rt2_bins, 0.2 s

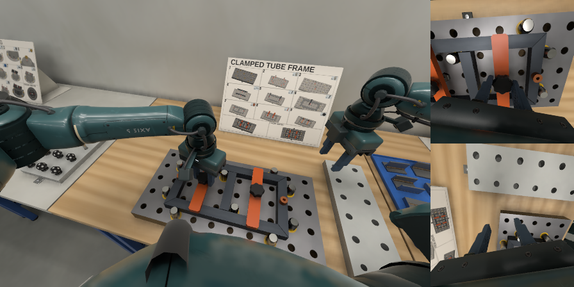R 341 -388 991, 0 1 -100, -99 12 0, 50. L 381 -37 940, 0 0 -100, 68 74 0, 39. Base. Head -11 45. Camera 109 -16 1349, 69 -14 -71, -20 -98 0

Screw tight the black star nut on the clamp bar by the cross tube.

0 128 128 128 128 128 128 138 128 128 128 128 128 128 188 128 128 128 128 128
